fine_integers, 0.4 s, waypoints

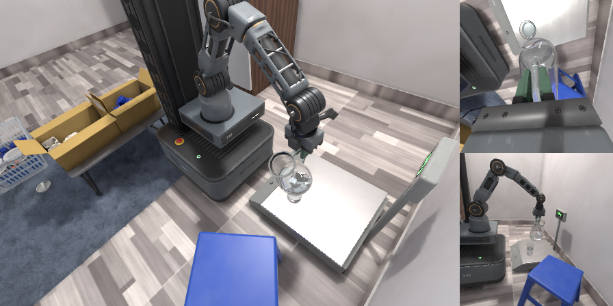R 527 -37 501, 2 13 -99, 99 -10 0, 13. Camera 742 -488 1044, -53 41 -74, 70 70 -11
52727,-3740,50149,-22682,-20439,-1543,1344

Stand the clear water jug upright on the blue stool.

54330,-18884,49875,-23979,-21440,1193,0
